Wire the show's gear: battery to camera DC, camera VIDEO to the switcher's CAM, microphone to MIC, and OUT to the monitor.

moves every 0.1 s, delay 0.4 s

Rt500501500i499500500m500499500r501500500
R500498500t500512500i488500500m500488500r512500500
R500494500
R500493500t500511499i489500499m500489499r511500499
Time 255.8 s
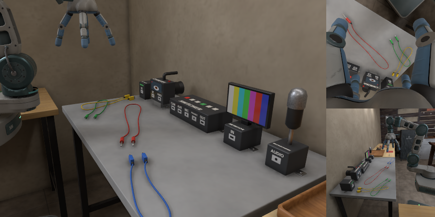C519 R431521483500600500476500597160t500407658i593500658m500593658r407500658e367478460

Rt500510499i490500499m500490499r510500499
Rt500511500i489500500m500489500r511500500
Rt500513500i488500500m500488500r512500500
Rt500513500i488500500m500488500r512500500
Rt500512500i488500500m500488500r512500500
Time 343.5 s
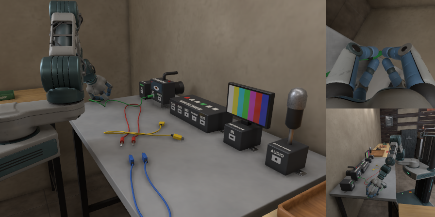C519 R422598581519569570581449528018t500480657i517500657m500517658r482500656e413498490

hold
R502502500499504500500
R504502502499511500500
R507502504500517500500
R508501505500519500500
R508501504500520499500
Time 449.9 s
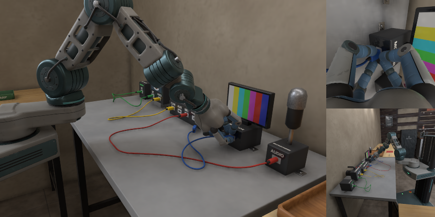C519 R554590439563568538577450460015t500477656i509500650m500511651r476500657e467495422

hold
R500499500
Rt500511495i493500496m500493496r520500490
R501499500t500504499i498500499m500498499r507500498
Rt500499500i501500500m500501500r499500500
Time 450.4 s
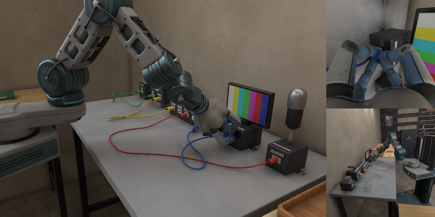C519 R554590439564567538577449461015t500477656i509500650m500511651r476500657e467495421

R498500499t500498500i502500500m500502500r498500500
R496500498
R494496496
R492490493
R489480486r501500499
R486475480i508500503m500506503
R491482485t500499501i512500505m500510504r499500500
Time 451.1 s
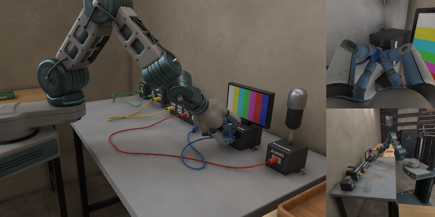C519 R553590438564567538577449461021t500474656i511500651m500513652r473500657e466494421

R497494495i513500505m500511505
Ri510500504m500509504
Rt500499500m500506502
hold
R500499500i502500501
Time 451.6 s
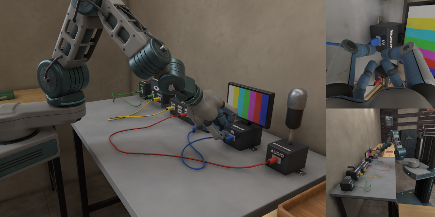C519 R548581431564567538576449460025t500474656i517500653m500518653r474500657e459489419

R494497503500498500500t500502499i498500499m500497499r502500499
R483494507499494501500t500508497i489500496m500488496r511500496
R474492513498490502500t500503499i495500498m500495498r505500498
R469491519497487503500t500507497i487500495m500488495r512500495
R470493525497486503500t500496502i506500503m500507503r494500503
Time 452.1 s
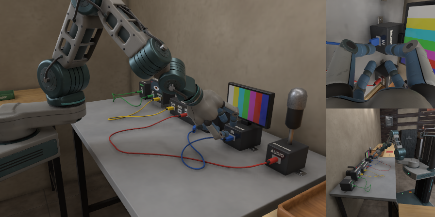C519 R548581431564567538577449461036t500472657i527500657m500527657r473500657e459489419

R475497530497485503500
R482502535497484503500t500495503m500509504
R488508539496484503500
R494512538496486503500
R499513533497489502500
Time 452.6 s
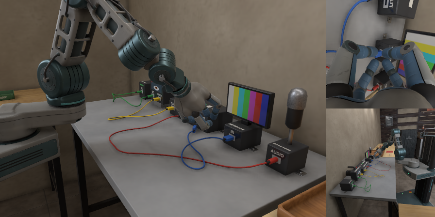C519 R535577439554570546584450477020t500479655i517500654m500517654r482500654e452484422

R500510522498493501500
R500504510499497501500
R499501502500499500500
hold
R500500499500500500500
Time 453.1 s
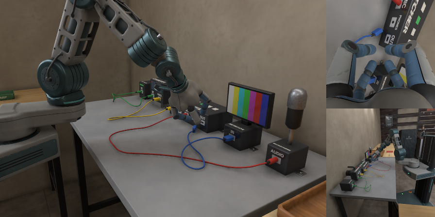C519 R529581458538576553589454502033t500474658i526500658m500526657r474500657e454485429

R500503503503500498500t500502499i497500499m500497499r503500499
R501510509508500495500t500505498i492500497m500492497r507500497
R501515513512501492500t500501499i498500499m500498499r502500499
R502517515513501491500t500503499i495500498m500495498r505500498
R501519515511501492500t500505498i493500497m500493497r508500497
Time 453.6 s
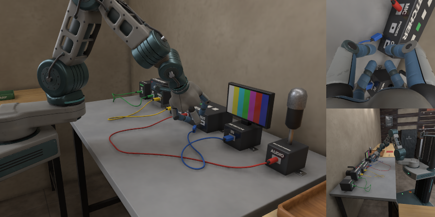C519 R529583461536576554589454505033t500474658i526500658m500526657r474500657e455486430

R502523513507501495500t500506497i491500496m500491496r509500496
R502521510504500497500t500497502i503500502m500503502r496500502
R501515507t500498501i502500501m500502501r498500501
R501509504t500499503i504500504m500503504r496500504
R500505502
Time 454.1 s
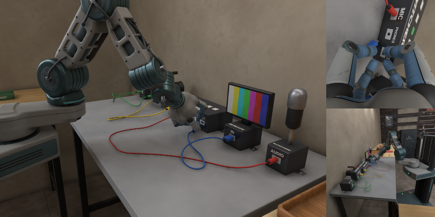C519 R529590468545561566583444495022t500478656i519500655m500519655r480500655e465493423

R499503501t500502501i503500502m500501502
R499502500t500503498i495500498m500496498r505500498
Rt500506497i489500496m500490496r510500496
Rt500506497i489500495m500490495
Ri493500497m500493497
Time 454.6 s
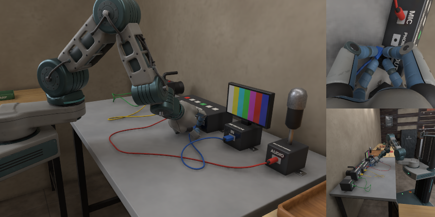C519 R530597471546557568581442493021t500479657i519500657m500519657r480500657e472500422

hold
Rr507500497
R500500499
hold
R495499498500499500500
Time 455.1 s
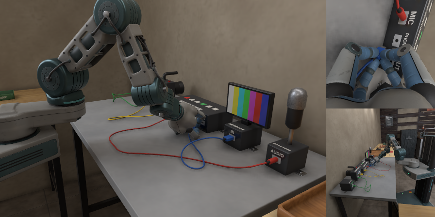C519 R530598471546557568581442493010t500482656i511500654m500511654r483500656e472500422

R487498496499496500500
R479497493499491501500
R476498490498486501500
R476500490498483501500
R477500491498482501500t500505498i496500498m500496498r509500496
R479501492498482501500
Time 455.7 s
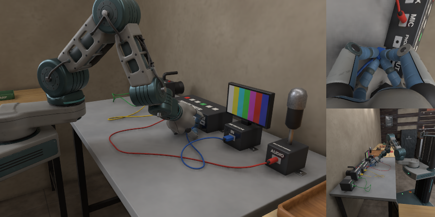C519 R527597470545558569581442496010t500482656i511500654m500511654r483500656e471500420

R480501493498481501500
R481501494498482501500
R483500495498485501500
R488500496499490501500
R495501498
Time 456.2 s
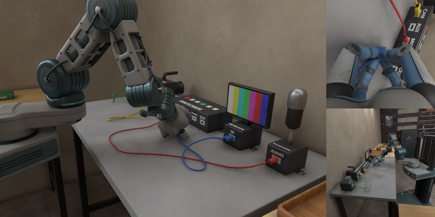C519 R515597465523561576580443521010t500482656i511500654m500511654r484500656e470498413

R499501499500498500500t500504498i497500499m500498499r507500496
R500500500t500499500i504500501m500505501r500500499
R501493499499500500500t500494501i512500503m500513503r493500501
R501482498498500500500t500492501i515500503m500515503r490500501
R503475494495500500500t500493502m500511503r490500502
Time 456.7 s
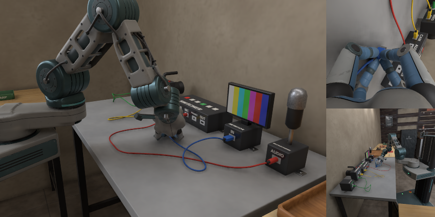C519 R507597463505562578574445539010t500482656i511500654m500511654r484500656e471499411

R507476488492500501500t500496501r495500501
R511479483490500501500
R511480481489500501500
R508485486491500501500
R504493494t500501500
